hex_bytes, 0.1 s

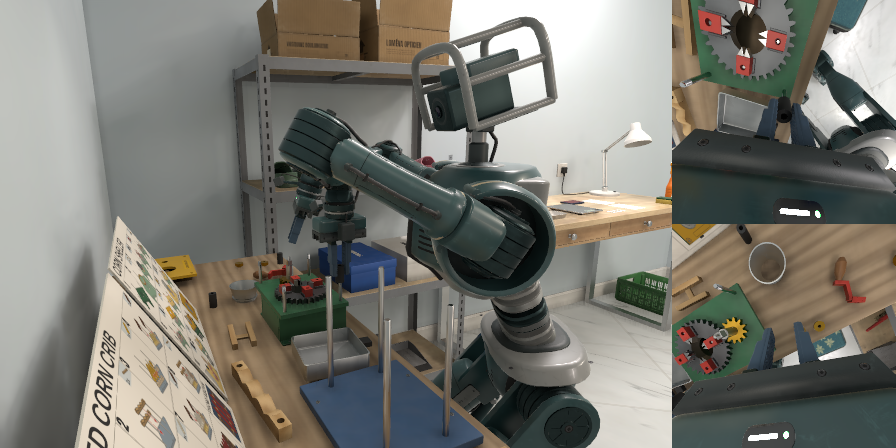R -123 291 1141, -35 94 -4, -15 -1 99, 28. L 3 310 917, -1 100 0, 91 1 42, 19. Base. Camera 455, 0 22 98, 100 2 0

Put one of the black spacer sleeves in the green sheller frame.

800800800800800800BE880080080D800800800FFF800800800
